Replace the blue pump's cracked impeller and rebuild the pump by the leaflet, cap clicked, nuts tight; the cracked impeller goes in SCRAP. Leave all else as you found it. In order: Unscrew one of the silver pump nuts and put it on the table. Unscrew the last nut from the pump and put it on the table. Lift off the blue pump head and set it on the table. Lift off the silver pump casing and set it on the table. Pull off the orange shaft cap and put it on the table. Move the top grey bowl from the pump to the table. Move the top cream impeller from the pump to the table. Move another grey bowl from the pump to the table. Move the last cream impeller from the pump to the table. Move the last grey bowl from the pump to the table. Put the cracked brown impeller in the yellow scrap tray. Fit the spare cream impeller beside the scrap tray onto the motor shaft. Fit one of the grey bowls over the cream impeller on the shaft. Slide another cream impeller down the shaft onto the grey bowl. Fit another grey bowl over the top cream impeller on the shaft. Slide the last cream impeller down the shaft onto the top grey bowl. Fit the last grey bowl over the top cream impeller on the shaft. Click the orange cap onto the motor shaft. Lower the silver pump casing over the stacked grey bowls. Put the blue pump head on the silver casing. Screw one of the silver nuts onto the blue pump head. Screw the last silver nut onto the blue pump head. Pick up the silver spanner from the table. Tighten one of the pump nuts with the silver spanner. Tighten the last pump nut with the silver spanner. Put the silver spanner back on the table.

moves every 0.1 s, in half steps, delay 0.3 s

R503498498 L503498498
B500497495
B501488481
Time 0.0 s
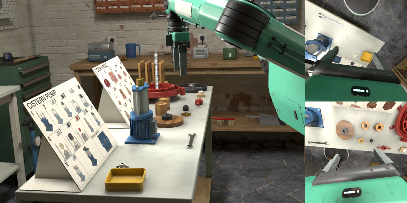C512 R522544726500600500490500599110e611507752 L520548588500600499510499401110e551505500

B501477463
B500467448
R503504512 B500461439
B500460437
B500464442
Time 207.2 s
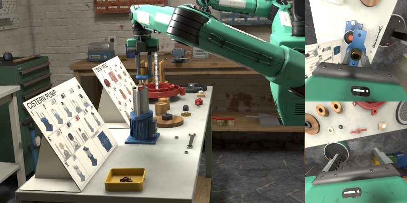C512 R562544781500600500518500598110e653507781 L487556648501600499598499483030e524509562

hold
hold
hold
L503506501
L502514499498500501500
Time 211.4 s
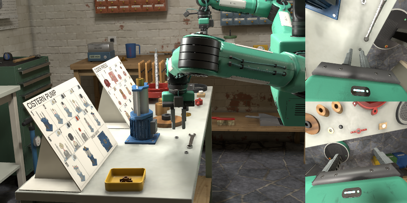C512 R562544781500600500518500598110e653507781 L521606612499600500600501500024e529527521

hold
hold
hold
hold
L501510497
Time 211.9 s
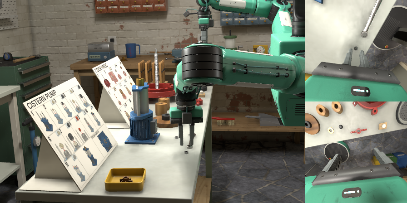C512 R562544781500600500518500598110e653507781 L525614607500600500600500502024e530531519

L501522497
L501530497
L501530497
L502526496
L503516498
L502508499
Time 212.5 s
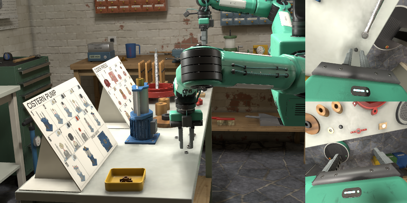C512 R562544781500600500518500598110e653507781 L525619607500600500600500502024e529534519

hold
hold
L501498497500500500476
hold
hold
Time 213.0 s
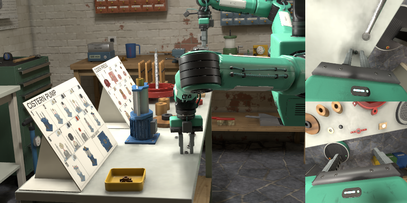C512 R562544781500600500518500598110e653507781 L525622607500600500600500502024e529535520

hold
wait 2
L502482499
L499460503500496500500
L492436514500482500500e503464508
L484422527500464500500e499452522
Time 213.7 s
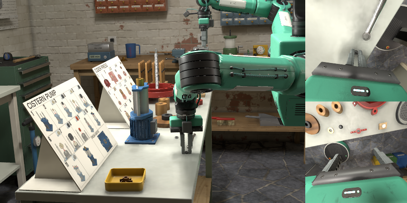C512 R562544781500600500518500598110e653507781 L525621607500600499600500502012e529535520

L474412542500446500500
L469410552500434500500
L467412556503430501500
L467410556503428501500
L467412556500428500500e497444556
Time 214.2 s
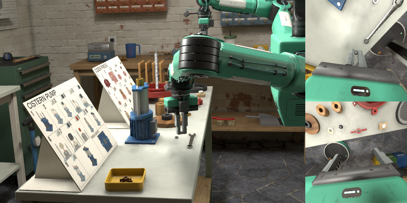C512 R562544781500600500518500598110e653507781 L519601616500600499592501538012e528523526

L465410557500426500500
L465412557500426500500
L465414557501426502500
L465412557501424502500
L466414559501424502500
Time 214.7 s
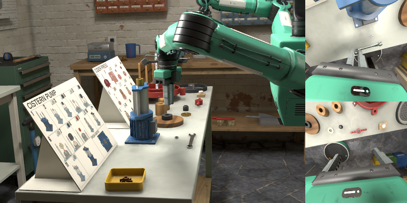C512 R562544781500600500518500598110e653507781 L509578631500600499549501587012e527510540

L464424563500420500500e512454580
L458438569500414500500e513462589
L452460575501404502500e509476598
L452486577501400502500e505492603
L456504573501406502500e502502598
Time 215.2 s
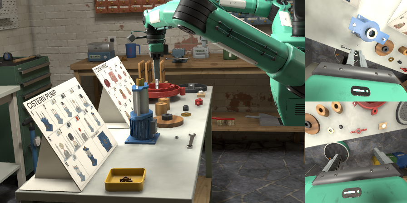C512 R562544781500600500518500598110e653507781 L498558648500600499477501597012e530498560

L463516558501422502500e501512584
L478526533501454502500e497516549
L492532510e494516520
L501522497
L504508495502500499500
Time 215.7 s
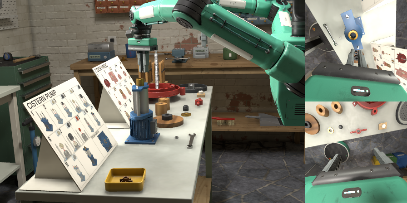C512 R562544781500600500518500598110e653507781 L487559665500600499418500558012e530498581

hold
hold
L501508497
L500518496
L500520496
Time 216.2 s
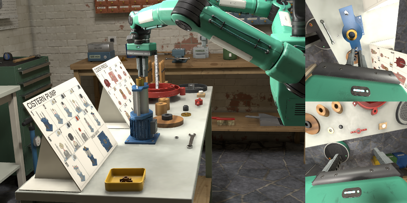C512 R562544781500600500518500598110e653507781 L487562665500600500418500557012e530499581

L501514494
L502512496
L501512497
L501508497
hold
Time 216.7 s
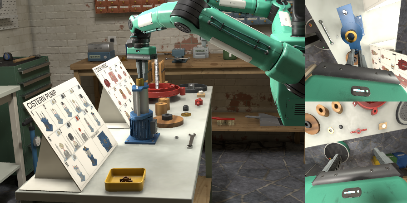C512 R562544781500600500518500598110e653507781 L487566664500600500418500557012e529500581

hold
L502500499500546500500
L502500499501594502500
L501500497501614502500
L501500497500616500500
L501500497500618500500
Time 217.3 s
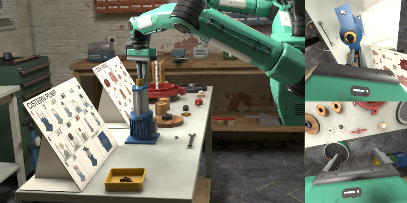C512 R562544781500600500518500598110e653507781 L487567664500600499432501573012e527503580

L501502497500618500500
L501500497500618500500e490524499
L501500497500618500500
L501500497500616500500
L501500497500616500500
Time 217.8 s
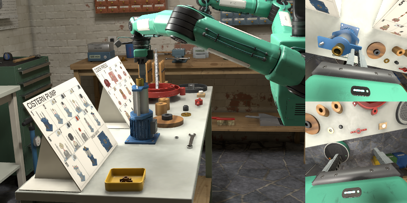C512 R562544781500600500518500598110e653507781 L487567664499600499530501595012e523510578

L501502497500618500500
L501502497500618500500
L501502497500618500500e492520503
L501502497500618500500
L501502497500616500500
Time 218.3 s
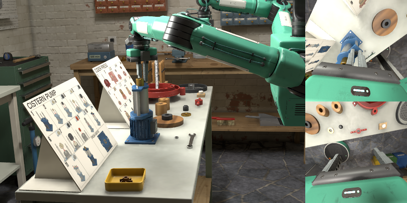C512 R562544781500600500518500598110e653507781 L487567664499600499598501521012e521516577

L501502497499616498500
L501502497499616498500
L500502496500618500500
L500502496500616500500e497514502
L500502496500616500500
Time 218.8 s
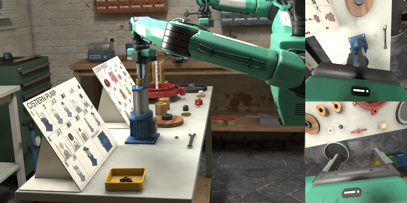C512 R562544781500600500518500598110e653507781 L487567665499600499566500425012e519521577

L500502496500616500500
L500502496500616500500
L500502496498616501500
L500502496498608501511
L500502496500570500500
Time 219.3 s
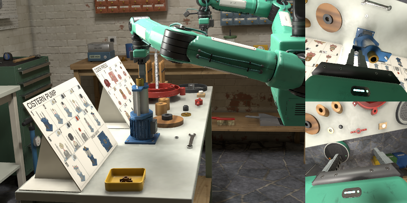C512 R562544781500600500518500598110e653507781 L487568665499600500467500406012e518524577

L500502496500528500500
hold
L503496498498492501500
L503494498500452500500
L503494498500408500500e505484504
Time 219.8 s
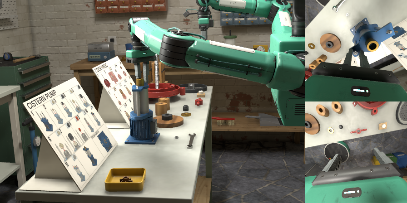C512 R561544781500600500518500598110e653507781 L487568664500600500418500443023e518526577

L502496496500384500500
L502496496500380500500
L501498497500380500500
L501498497501380502500
L502498499501380502500
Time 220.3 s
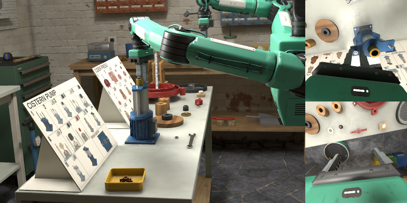C512 R562544781500600500518500598110e653507781 L487568664500600499470499405023e519523577

L503498498500380500500e507484503
L503498498500380500500
L502496496501380502500
L501498497501380502500
L501498497502380499500e508480505
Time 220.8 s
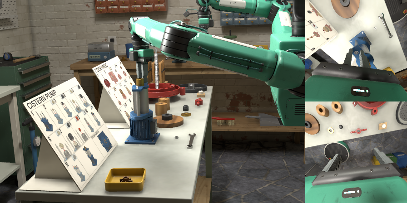C512 R562544781500600500518500598110e653507781 L487568664500600499571499429023e520519577

L502498499502380499500
L503496498500380500500
L503498498500382500500
L503498498501382502500
L503500498500382500500
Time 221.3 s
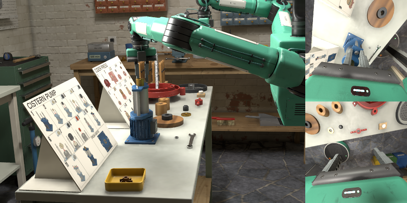C512 R562544781500600500518500598110e653507781 L487568664500600499595500530023e522514577

L502498499500380500500e513474513
L502498499500380500500
L503496498500380500500
L502498496500380500500
L501498497500380500500
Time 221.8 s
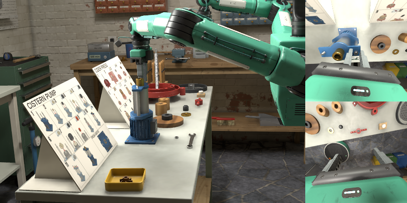C512 R562544781500600500518500598110e653507781 L487568665500600500518500598023e525507579

L502498496500382500500
L503496498500388500477
L503498498500428500500
hold
L501498497500496500500
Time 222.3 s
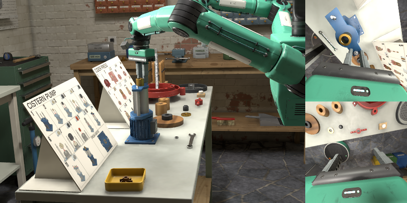C512 R562544781500600500518500598110e653507781 L487567664500600500421500561023e528501581

L501498497500508500500
L501498497500548500500e495510503
L501498497500592500500
L501498497501616502500
L501498497501620502500
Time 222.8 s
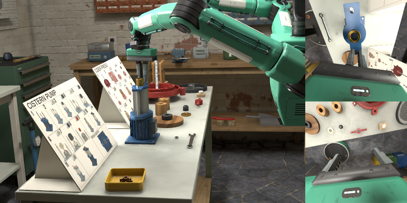C512 R562544781500600500518500598110e653507781 L487568664500600499412500548012e528501581

L500498496500620500500
L498498497500620500500
L499498498500620500500
L499498498501620502500e490522499
L499498498503618501500
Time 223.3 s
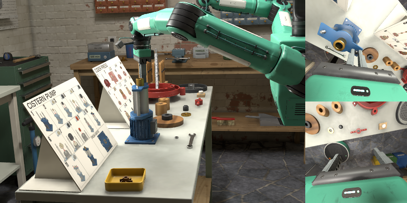C512 R562544781500600500518500598110e653507781 L487568664500600499498501600012e524508579

L499498498500620500500
L499498498500620500500
L499498498502618499500
L499498498502618499500
L499498498501620502500e495516503
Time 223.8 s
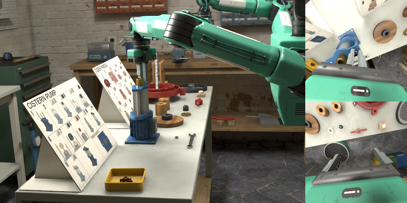C512 R562544781500600500518500598110e653507781 L487568664500600499588501548012e521514577

L501498497501620502500
L501498497500620500500
L501498497500620500500
L501498497500618500500
L501498497500620500500
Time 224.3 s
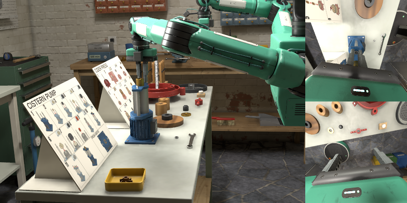C512 R562544781500600500518500598110e653507781 L487568664499600499583500445012e520519577

L502498496500620500500
L502498496500620500500
L502498496500620500500e497510507
L501498494499620498500
L501498494499610498500
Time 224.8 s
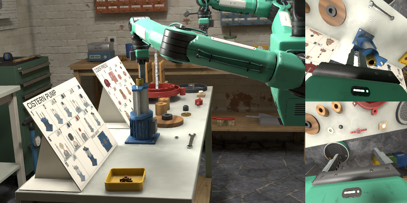C512 R562544781500600500518500598110e653507781 L487568665499600499490499400012e518524577

L501498494500570500500
L501498494500528500500
hold
hold
L501498494498498501511
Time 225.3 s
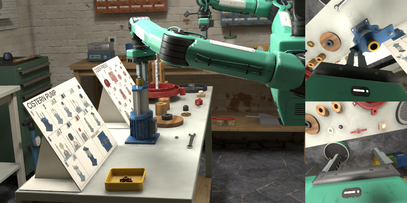C512 R562544781500600500518500598110e654507781 L487568665500600500418500443012e518526577

hold
hold
L502498496500500500500
L502498499500492500500
L502498499500452500500
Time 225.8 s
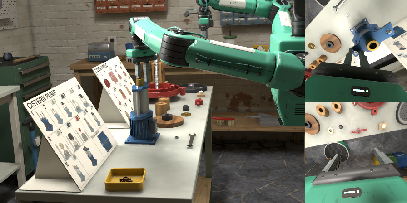C512 R562544781500600500518500598110e653507781 L487568664499600499418499443023e518526577

L503498498500408500500
L502498496501384502500
L502498496501380502500e504486502
L502498499502382499500
L502498499502380499500
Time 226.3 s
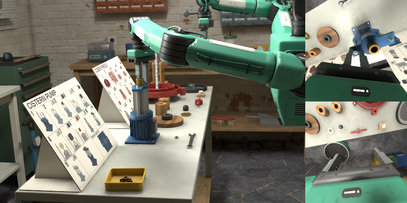C512 R562544781500600500518500598110e653507781 L487568664500600499450499413023e518525577

L502498499500380500500
L502498496500380500500e507480503
L502498496501380502500
L502496496501380502500
L503498498500380500500
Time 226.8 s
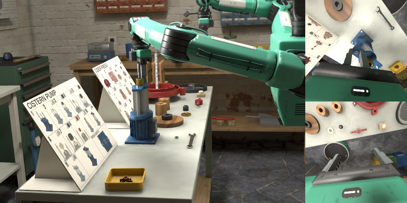C512 R562544781500600500518500598110e653507781 L487568665500600499553499416023e519520577

L502500499500380500500
L502498499501380502500
L503496498501380502500e509478506
L502496496500382500500
L503498498500382500500
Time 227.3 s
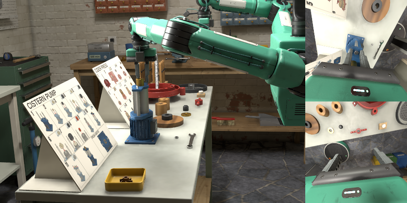C512 R562544781500600500518500598110e653507781 L487568665499600499600501509023e521516577

L502500499500380500500
L502498499501380502500e513476509
L501496497501380502500
L502496496501382502500
L502498496500380500500
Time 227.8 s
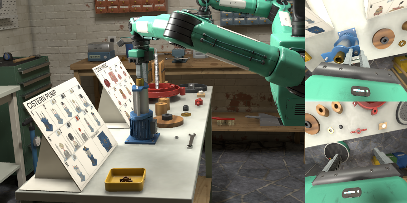C512 R562544781500600500518500598110e653507781 L487568665500600499538501593023e524510578

L503500498502380499500
L502498499500382500500e517474515
L503498498500388500477
L503496498500430500500
L502498496500472500500
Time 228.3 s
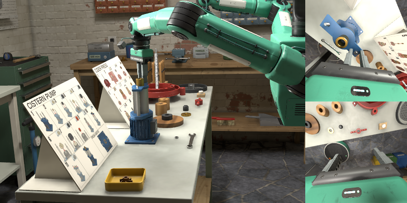C512 R562544781500600500518500598110e653507781 L487568664500600500435500576023e527503580

L501498497
L501498497500508500500
L501498497500550500500
L501498497500594500500
L501498497500614500500
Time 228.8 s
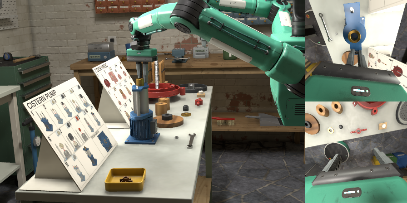C512 R562544781500600500518500598110e653507781 L487568664500600499410500543012e528501581

L501498497500618500500
L501498497501620502500
L499498498502620499500e489524497
L499498498502620499500
L499498498501620502500
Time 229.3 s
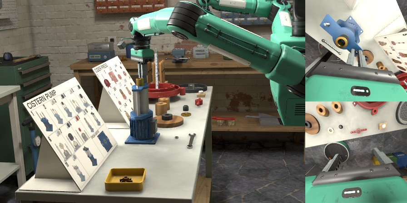C512 R562544781500600500518500598110e653507781 L487568664500600499475501597012e525508579

L499498498501620502500
L499498498502620499500
L499498498502620499500
L499498498500620500500
L499498498501620502500
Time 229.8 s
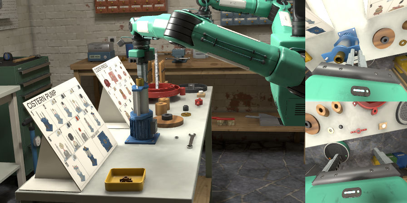C512 R562544781500600500518500598110e653507781 L487568664500600499575501566012e522514578

L499498498503620501500e494516501
L501498497502620499500
L501498497500620500500
L501498497500620500500
L501498497500620500500
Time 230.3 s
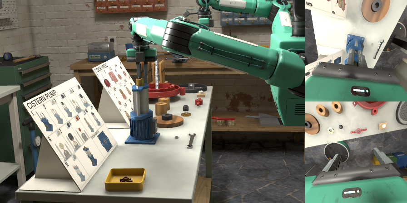C512 R562544781500600500518500598110e653507781 L487568664500600499594500465012e520518577

L501498497500620500500
L501498497500620500500
L502498496500620500500
L502498496500620500500e497512507
L501498494500620500500
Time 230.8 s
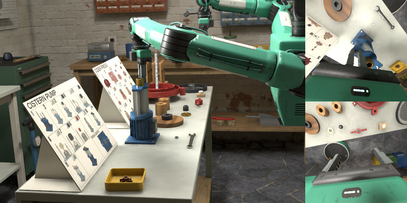C512 R562544781500600500518500598110e653507781 L487568665499600499511499401012e518524577

L501498494500612500511
L501498494500570500500
L501498494500528500500
hold
L502498499500492500500
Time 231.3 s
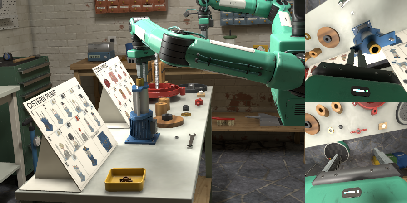C512 R562544781500600500518500598110e653507781 L487568665499600500420499439022e518526577

L502498499500450500500
L503498498500406500500
L503498498500386500500e505484504
L502498496500382500500
L501498497500380500500
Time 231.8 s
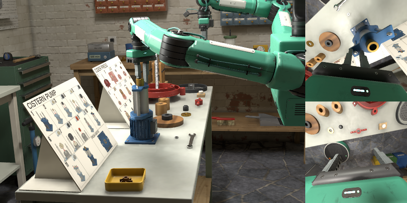C512 R562544781500600500518500598110e653507781 L487568664500600500433499426023e518526577

L501498497500380500500
L502498499501380502500
L503498498501380502500
L502498496500380500500e507482503
L502498496502380499500
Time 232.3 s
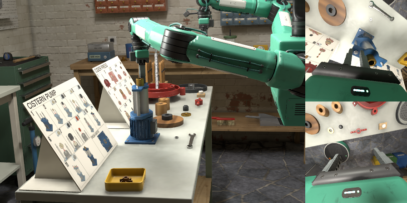C512 R562544781500600500518500598110e653507781 L487568664500600499534499406023e519522577

L503498498501380502500
L503498498500382500500
L502496499500380500500
L501498497501380502500e509478506
L503498498501382502500
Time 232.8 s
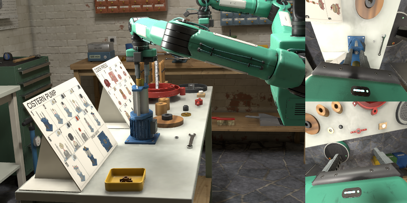C512 R562544781500600500518500598110e653507781 L487568664499600499599501487023e520517577

L503498498500380500500
L502498499500382500500
L502498499501382502500
L501496497501382502500e513474509
L502498496502380499500
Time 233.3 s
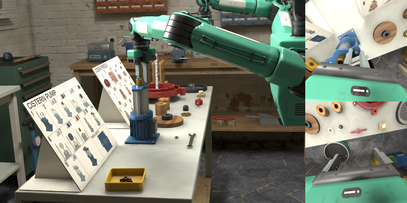C512 R562544781500600500518500598110e653507781 L487568664500600499557501582023e523512578

L503496498502380499500
L503498498500380500500
L502498499500382500500
L502498499500390500477e517476515
L502498496500430500500
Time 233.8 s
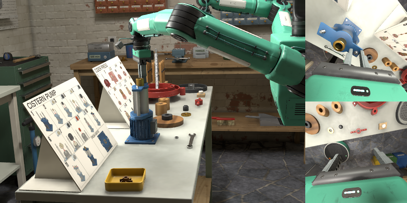C512 R562544781500600500518500598110e653507781 L487568665500600500453500588023e526505579

L502498496500474500500
L501498497500496500500
hold
hold
L501498497500548500500
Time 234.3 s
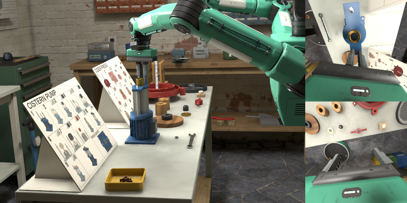C512 R562544781500600500518500598110e653507781 L487568664500600499410500543012e528501581

L501498497500596500500
L501498497500618500500
L501498497500620500500
L500498496500620500500
L498498497502622499500
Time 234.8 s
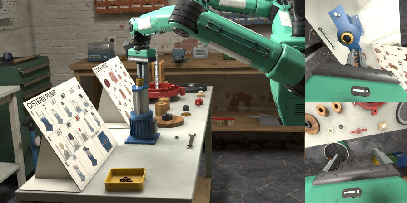C512 R562544781500600500518500598110e653507781 L487568664500600499446501584012e526505580

L499498498502620499500e489526497
L499498498503618501500
L499498498501620502500
L499498498501622502500
L499498498500620500500
